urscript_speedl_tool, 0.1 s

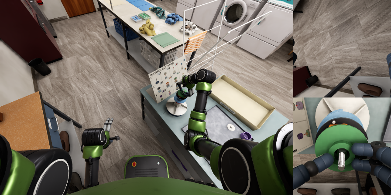R 265 666 470, -3 100 -1, 64 1 -77, 22, tips 0 -20 129, 12 20 131, -12 19 131. L -233 722 208, -1 77 64, 1 64 -77, 126, tips 0 75 145, 12 -74 147, -12 -74 147. Base. Camera 915, 0 84 54, 100 0 0

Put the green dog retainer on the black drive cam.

speedl(in_tool([0.000, 0.000, 0.000, 0.00, 0.00, 0.00]), a=5) # right
rq_move(201) # right
set_thumb([0.000, -0.016, 0.000]) # right
set_index([0.000, 0.016, -0.001]) # right
set_middle([0.000, 0.016, -0.001]) # right
speedl(in_tool([0.000, 0.000, 0.000, 0.00, 0.00, 0.00]), a=5) # left
rq_move(0) # left
set_thumb([0.000, 0.000, 0.000]) # left
set_index([0.000, 0.000, 0.000]) # left
set_middle([0.000, 0.000, 0.000]) # left
set_base([0.000, 0.000, 0.00])
